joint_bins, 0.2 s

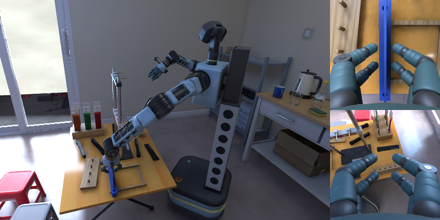R joints 73 48 -60 127 -120 76 -48, 496 -66 924, 60 39 -70, 54 -84 0, 23, tips 18 -20 131, 19 20 131, -19 19 131, -19 -19 131. L joints 63 77 -113 63 149 -40 -6, 400 542 558, 29 -30 -91, -71 -70 0, 23, tips 19 20 131, 19 -20 131, -19 -20 131, -19 20 131. Torso joints 530. Base. Camera -190 1219 1303, 36 -84 -40, -90 -42 6

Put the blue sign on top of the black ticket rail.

128 128 128 128 128 128 128 54 128 128 128 128 128 128 128 128 128 128 128 128 124 128 133 128 126 128 129 53 128 128 128 128 128 128 128 128 128 128 128 128 128 128 128 128
